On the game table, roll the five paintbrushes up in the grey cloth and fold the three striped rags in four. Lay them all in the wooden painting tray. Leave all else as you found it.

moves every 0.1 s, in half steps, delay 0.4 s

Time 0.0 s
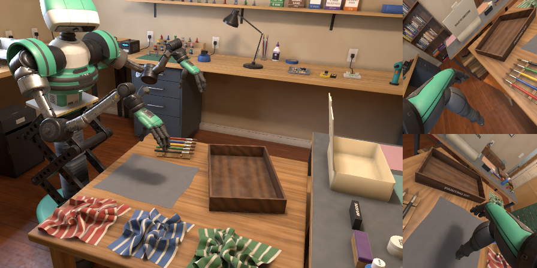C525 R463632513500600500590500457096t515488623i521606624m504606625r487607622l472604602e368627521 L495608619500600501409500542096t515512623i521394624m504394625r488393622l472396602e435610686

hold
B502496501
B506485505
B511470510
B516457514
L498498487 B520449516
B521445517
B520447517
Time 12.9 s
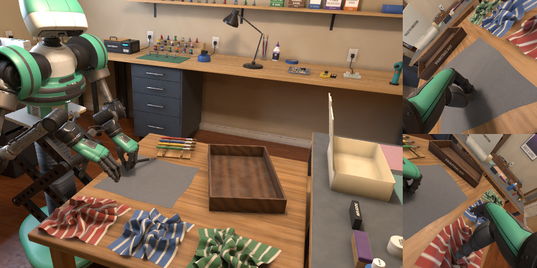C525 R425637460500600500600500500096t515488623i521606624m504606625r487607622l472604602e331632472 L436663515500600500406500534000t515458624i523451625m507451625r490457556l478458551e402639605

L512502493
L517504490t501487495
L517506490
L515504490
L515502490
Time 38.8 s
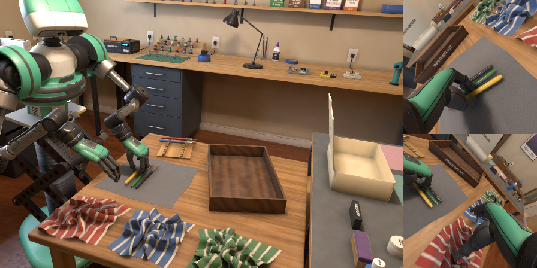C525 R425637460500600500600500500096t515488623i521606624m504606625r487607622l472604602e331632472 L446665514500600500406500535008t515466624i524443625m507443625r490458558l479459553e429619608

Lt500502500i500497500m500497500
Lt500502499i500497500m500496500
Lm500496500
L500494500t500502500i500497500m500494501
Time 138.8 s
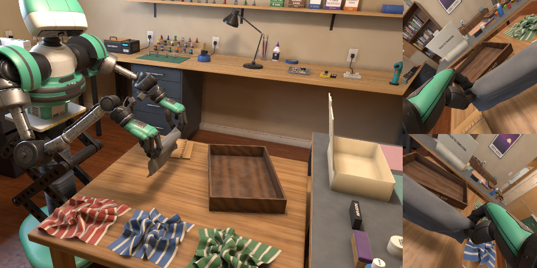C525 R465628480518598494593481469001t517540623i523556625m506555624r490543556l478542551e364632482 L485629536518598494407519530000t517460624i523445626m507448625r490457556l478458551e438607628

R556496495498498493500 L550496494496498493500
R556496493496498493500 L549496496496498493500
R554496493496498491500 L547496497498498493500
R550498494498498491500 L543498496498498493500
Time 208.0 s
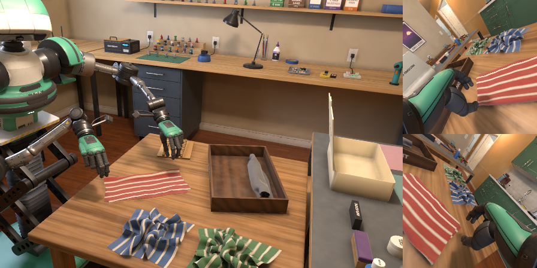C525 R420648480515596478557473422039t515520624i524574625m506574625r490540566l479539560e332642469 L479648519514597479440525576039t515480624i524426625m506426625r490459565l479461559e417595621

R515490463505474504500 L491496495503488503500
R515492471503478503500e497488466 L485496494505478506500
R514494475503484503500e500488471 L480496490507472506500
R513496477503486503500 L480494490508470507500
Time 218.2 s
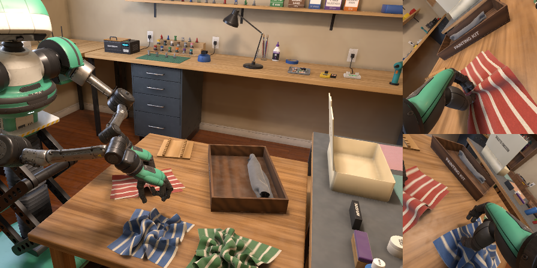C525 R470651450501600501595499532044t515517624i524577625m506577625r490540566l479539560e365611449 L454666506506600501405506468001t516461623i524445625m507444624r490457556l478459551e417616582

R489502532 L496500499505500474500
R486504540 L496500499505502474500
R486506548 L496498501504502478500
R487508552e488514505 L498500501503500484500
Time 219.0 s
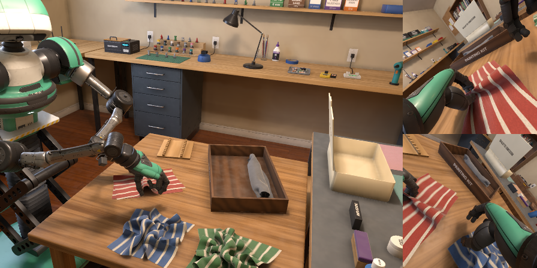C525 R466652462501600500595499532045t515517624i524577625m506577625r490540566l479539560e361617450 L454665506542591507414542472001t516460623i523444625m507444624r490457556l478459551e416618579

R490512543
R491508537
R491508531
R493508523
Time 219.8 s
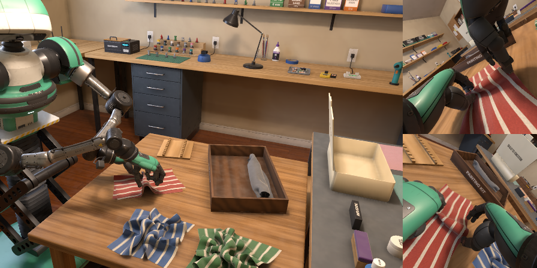C525 R461657480500600500595499532045t515517624i524577625m506577625r490540566l479539560e358622453 L454665506548588509417548473001t516460623i523444625m507444624r490457556l478459551e415618578

R499508502
R501516504
R500522506
R499522504
R499522504
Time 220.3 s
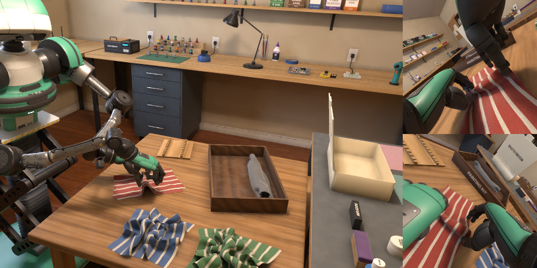C525 R461657482501600500595499532045t515517624i524577625m506577625r490540566l479539560e358622453 L454665506547588509417548473001t516460623i523444625m507444624r490457556l478459551e415618578

R499522502
R499520502
R500516500
R500512500
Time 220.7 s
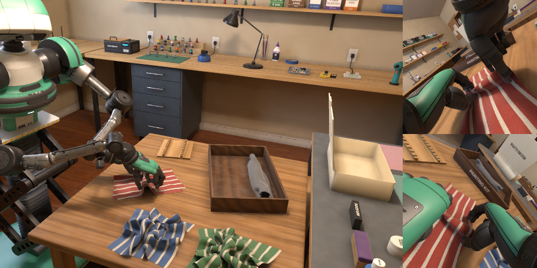C525 R461662482500600500595500532045t515517624i524577625m506577625r490540566l479539560e357623454 L454665506547588509417548472001t516460623i523444625m507444624r490457556l478459551e415618578

R500508500
hold
hold
Rt500502500i500499500m500499500
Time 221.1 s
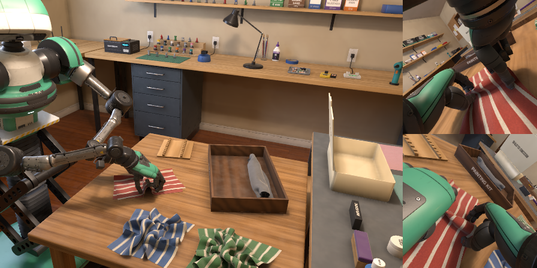C525 R461665483500600500595500532045t515517624i524577625m506577625r490540566l479539560e357624455 L454665506547588509417548472001t516460623i523444625m507444624r490457556l478459551e415618578

Rt500508500i500493500m500493500
Rt500512500i500489500m500489500
Rt501503500i500500501m500500501
Rt501507499i500498500m500498500r500500498l500500499
R500506500t501510498i499496499m500497499r500500497l500500497
Rl501500497
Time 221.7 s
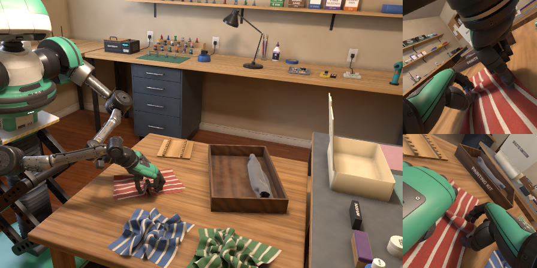C525 R461666483500600500595500532044t515517624i524576625m506576625r490540566l479539560e357624455 L454665506548588509417548472001t516460623i523444625m507444624r490457556l478459551e415618578

Rr500500497
Rt501504500i500498500m500498500r500500497l501501497
Rt500503500i500498500m500498500
Ri500497500m500498500r500500497l500500498
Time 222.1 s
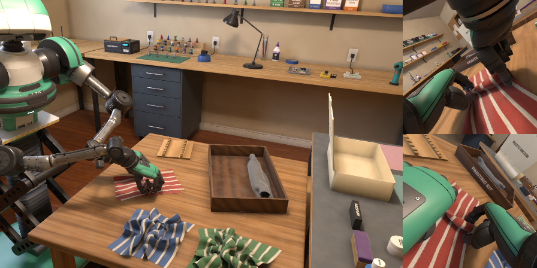C525 R461666483501600500595499532027t515527624i524569625m506569625r490540564l479539558e357624455 L454665506548588509417548472001t516460623i523444625m507444624r490457556l478459551e415618578

Rt500503499i500497500m500497500r500501497l500500498
Rt500503499i500497500l500500498
Rr500501498l500501498
Rt500500501i500499500r499501499
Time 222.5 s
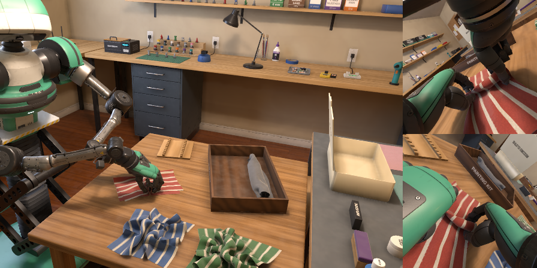C525 R461666483501600500595499532016t515534623i523565625m506565624r490540561l479540554e357624455 L454665506548588509417548472001t516460623i523444625m507444624r490457556l478459551e415618578

Rt500498501r499501500l500501500
Rm500500501r500501502l500500502
Rt500498501r500500503l500500503
Rr500499503l500499503
Rt500498500r500499503l501499503
Rt500498500
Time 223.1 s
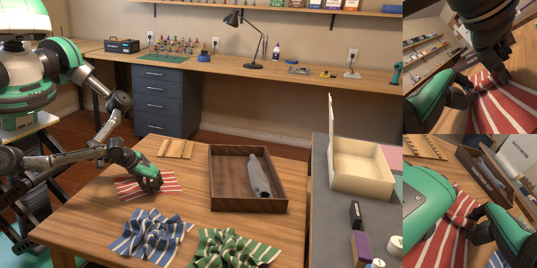C525 R461666483501600500595499532013t515535623i523563625m506563624r490541558l479541552e357624455 L454665506548588509417548472001t516460623i523444625m507444624r490457556l478459551e415618578

Rr500500502l501500502
Rt500504499i500497499m500497499l500500501
Rt501511497i500494498m500494498r500500499l500500499
Rt501516495i499492498m500492497r500500497l500500498
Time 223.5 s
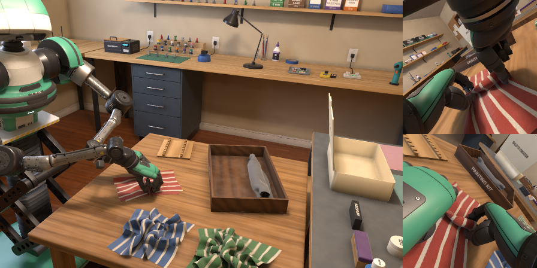C525 R461666483501600500595499532013t515535623i523563625m506563625r490541562l479540556e357624455 L454665506548588509417548472001t516460623i523444625m507444624r490457556l478459551e415618578

hold
Ri499494499r500500497l501501498
R499502498m499496498r500501497l501501498
Rt501510496i499493498m499495498l500501498
Rr500501498l500500498
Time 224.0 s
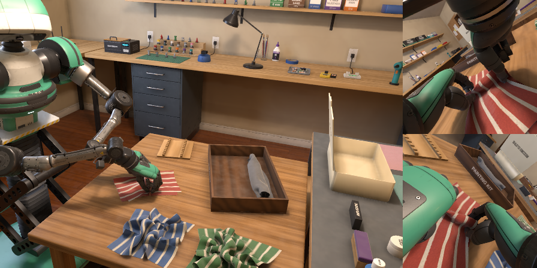C525 R461666483501600500595499532002t516541622i523559624m506558623r490541561l479540556e357624455 L454665506548588509417548472001t516460623i523444625m507444624r490457556l478459551e415618578

Rr500501498l500501498
R498502499
Rt501511496r499501499l500501499
hold
hold
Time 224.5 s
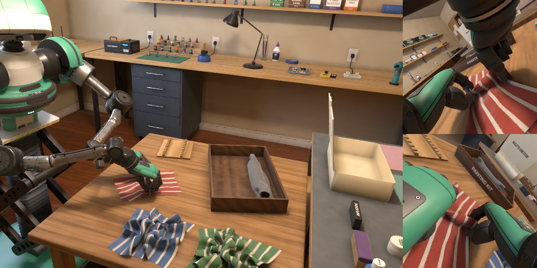C525 R461666483501600500595499532002t516541622i523559625m506557623r490542558l479541553e357624455 L454665506548588509417548472001t516460623i523444625m507444624r490457556l478459551e415618578

R500494500502500501500i499493498m500495498 L500490500500502500500
R500486500 L500480500
R501474498506502500500 L500468500498504499500
R500464500509502498500i500493498m500494498 L498458499498508499500
R501460498509502498500e501488482 L498452499499508498500
R501458498509502498500t501512496e502482471 L500452500499508498500
R499458496511502499500e501486475 L502454499498508499500e515478513
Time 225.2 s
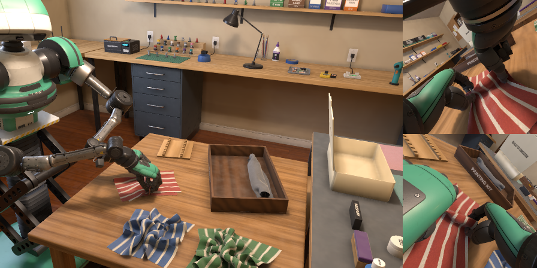C525 R461665483501600501595499532001t516542622i523558625m506557623r490543556l478542551e357624455 L454664506548588508416548473001t516460623i523444625m507444624r490457556l478459551e416617578

R499458496511500497500i498493498m500494498 L502454499498508499500e515478513
R500458494511500497500t501513495i498492497 L503452497496506499500e514480510
R499462496509502496500m500493497 L502452499497506497500e511482512
R500462494509502496500 L501454496499508498500e511482512
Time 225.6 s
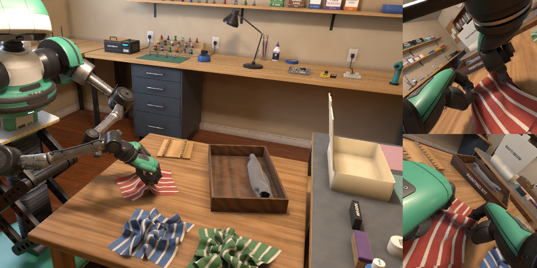C525 R461657483502600507595496530001t516541622i524557625m506557624r490543556l478542551e357622451 L454654505549587504416548477001t516460623i523444625m507444624r490457556l478459551e418614582

R499458489509502496500 L504454493498510499500
R498456485509504496500 L507456490498512499500
R499458481509508496500 L509456484496512499500
R499462475510510495500 L508460479496514499500
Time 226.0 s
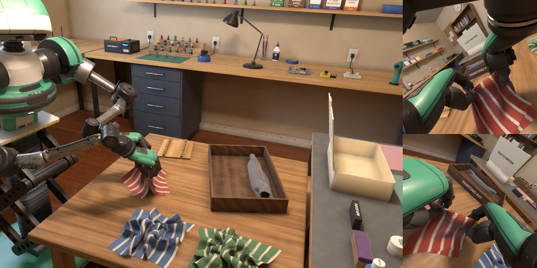C525 R461649482504599515595492529001t516541623i523557625m506557624r490543556l478542551e356621449 L455644505550587500415549481001t516460623i523444625m507444624r490457556l478459551e421610584

R500464471508512494500 L510464474498516499500
R500468465506514495500 L513468470498518499500
R500472463506514495500 L514470467498518499500e511478499
R500476463506514495500 L516474467498518499500
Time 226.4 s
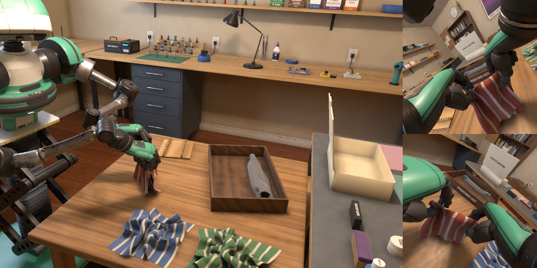C525 R461640479507597521596487525001t516541623i523557625m507557624r490543556l478542551e356620447 L456635502550586495414549487001t516460623i523444625m507444624r490457556l478459551e423607586

R500476463505514497500 L516474465498518499500
R500476463503516497500 L514476465498518499500
R500476463503516497500 L514476465498520499500
R500478463504516495500 L514476465498520499500
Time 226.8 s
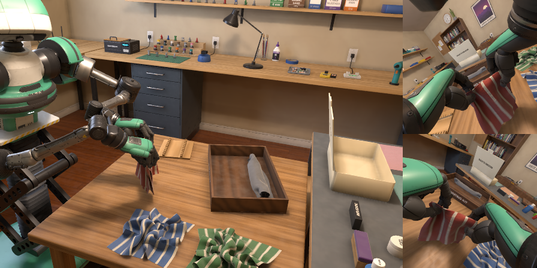C525 R461633473513596525597483517001t516541623i523557625m507557624r490543556l478542551e353620444 L458629497549586488413549495001t516460623i523444625m507444624r490457556l478459551e425603586

R500478465504514495500 L514474465498518499500
R499480466503514497500 L514476467498516501500
R500480471503512497500 L512480472498516501500
R500484477502510499500 L509484478498512499500
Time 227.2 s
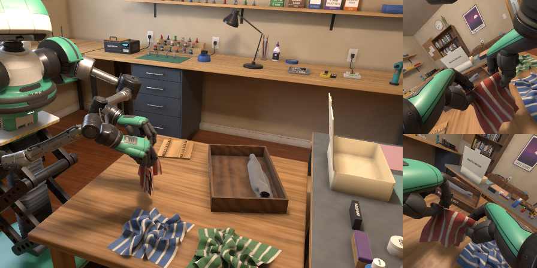C525 R462629466518595526598480505001t516541623i523557625m507557624r490543556l478542551e352620442 L462624489548586481413549506001t516460623i523444625m507444624r490457556l478459551e426600585

R499488483502508499500 L507486483498508499500
R499494489 L503492490498506499500
hold
hold
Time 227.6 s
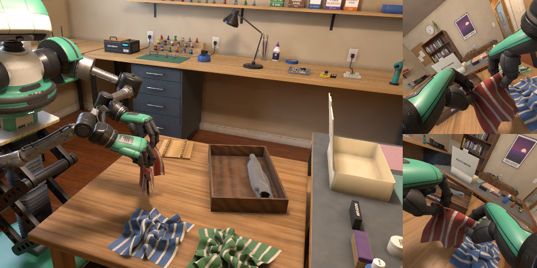C525 R462624458524593527597477494001t516541623i523557625m507557624r490543556l478542551e350619440 L465619482544586474414549517001t516460623i523444625m507444624r490457556l478459551e427598583

hold
hold
hold
hold
